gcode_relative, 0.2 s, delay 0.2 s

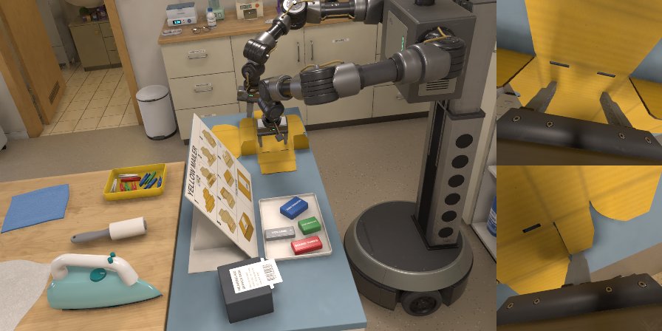R 662 -185 24, 18 -10 -98, 98 -8 19, 0. L 576 47 17, 1 -38 -93, 100 2 0, 82. Base. Camera 599 1462 882, 5 -83 -56, -99 1 -11

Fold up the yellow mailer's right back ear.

T1 G91 G1 X-0.4 Y7.3 Z10.8 A0.1 B-0.3 C-0.1 S0.3
T2 G91 G1 X0.1 Y-0.6 Z0.0
